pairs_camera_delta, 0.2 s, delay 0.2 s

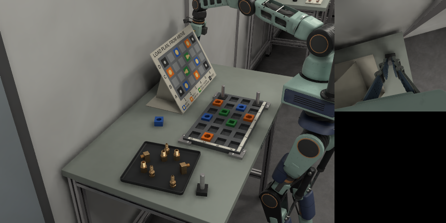R 148 -317 2021, -8 82 57, 45 -48 75, 15. Base. Camera 871, -4 -85 -53

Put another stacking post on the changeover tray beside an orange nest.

position x=+31 y=-47 z=-48 rotation rx=+0.2 ry=+0.0 rz=+0.1 grip=-8 | base forward=+0 left=+0 turn_left=+0.0
